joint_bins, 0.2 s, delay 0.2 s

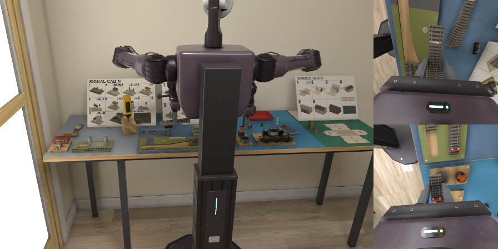R joints 94 67 -116 131 -72 -14 -117, 318 -248 117, 0 0 -100, 100 -2 0, 29. L joints 91 34 -109 105 -72 -4 72, 432 125 116, -1 0 -100, 100 4 -1, 40. Torso joints 793. Base. Camera -1193 242 792, 91 -10 -40, -11 -99 1

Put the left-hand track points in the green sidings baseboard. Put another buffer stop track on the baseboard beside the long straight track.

125 114 131 129 127 128 143 1 127 134 128 143 127 123 135 69 128 128 128 128
